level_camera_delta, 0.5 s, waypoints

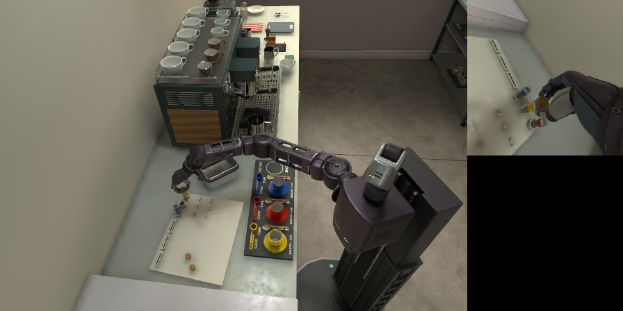R -302 1088 802, -1 100 1, -97 -1 -23, 18, tips 12 24 104, 20 54 105, 5 56 105, -8 35 47, -18 35 43. Base. Camera 1208, -6 74 67, 100 8 0

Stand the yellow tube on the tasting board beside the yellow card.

R675496427500436499485t501512497i499493498m500493497r500500500l501499500 B500500500
